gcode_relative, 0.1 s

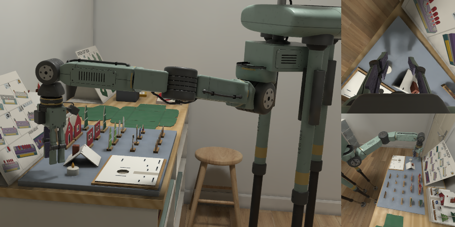R 880 32 76, 0 0 -100, 38 -92 0, 52. Base. Camera 958 1400 516, -30 -93 -22, -96 29 5

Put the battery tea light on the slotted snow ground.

G91 G1 X-8.9 Y2.0 Z3.4
